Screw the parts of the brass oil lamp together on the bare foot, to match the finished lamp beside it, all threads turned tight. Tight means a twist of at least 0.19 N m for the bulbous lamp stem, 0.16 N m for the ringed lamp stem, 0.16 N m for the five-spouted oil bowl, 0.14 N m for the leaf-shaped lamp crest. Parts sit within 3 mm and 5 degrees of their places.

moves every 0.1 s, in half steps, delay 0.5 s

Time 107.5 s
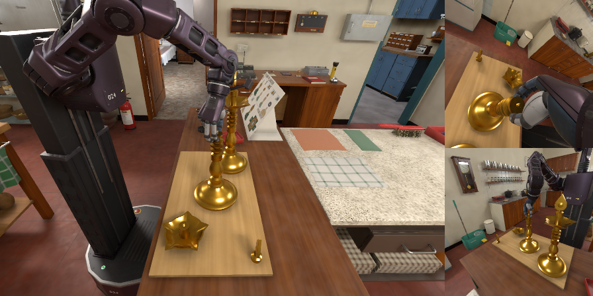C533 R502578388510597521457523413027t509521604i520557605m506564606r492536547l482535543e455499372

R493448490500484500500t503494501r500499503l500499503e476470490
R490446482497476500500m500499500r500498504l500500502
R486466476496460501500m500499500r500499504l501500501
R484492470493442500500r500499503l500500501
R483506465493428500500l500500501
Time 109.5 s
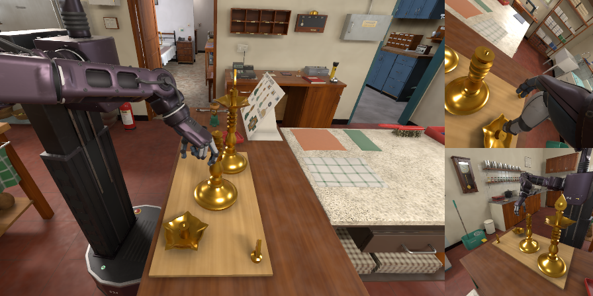C533 R488584361491600501600509496059t512504605i520575605m505575605r492534556l482533550e415526321

R482570464504420492500
R484576470505424494500
R487578475504432495500
R491570484505450497500
R494560492503468498500
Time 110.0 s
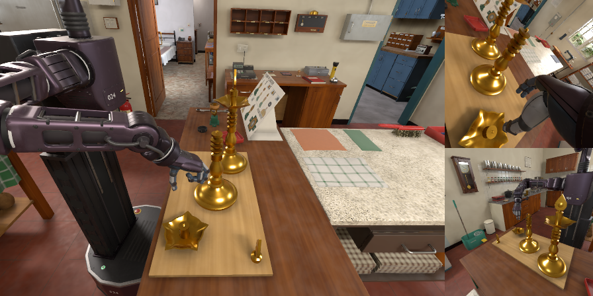C533 R483596351497600499584503555059t512504605i520575605m505575605r492534556l482533550e406534318

R496546498
R497530500e511508505
R498516501e507498503
R500506503e506500501
Re500502500
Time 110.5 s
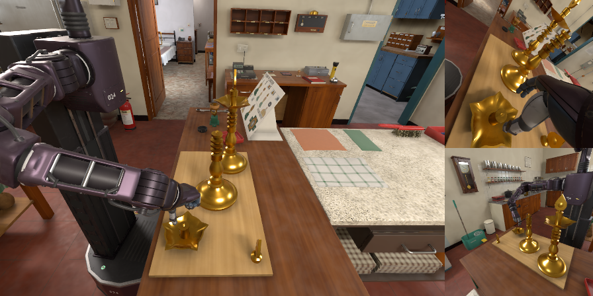C533 R480615344501600503542497591059t512504605i520575605m505575605r492534556l482533550e414543320

hold
hold
R498506501499498498500t500503499i500493500m500495500
R500514500
R500522500t500504500i500494500m500495500
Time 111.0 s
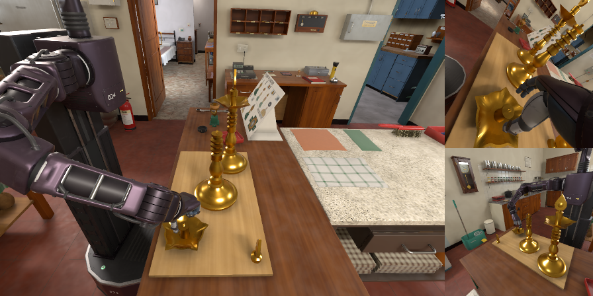C533 R480620344501600503540497591059t512504605i520575605m505575605r492534556l482533550e416544320

R501526502t500506500i500495500m500495500
R500530503i500495500m500495500
R498528501t500505500i500495500m500495500
R498522501t500504500i500495500m500495500
R500514503t500504500i500496500m500495500
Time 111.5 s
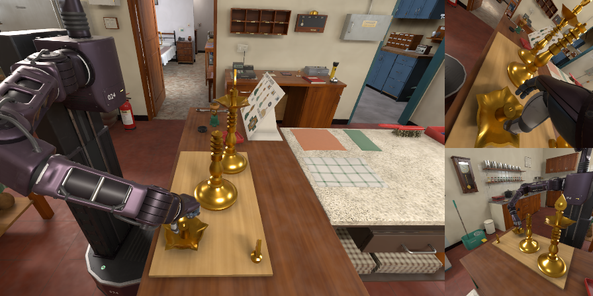C533 R480622344502600503540497592051t512506604i520569605m505571605r492534556l482533550e416545320

R500508503t500504500i500496500m500495500
Rt500504500i500496500m500495500
Rt500504500i500496500m500495500
Rt500504500i500496500m500495500
Rt500504500i500496500m500495500
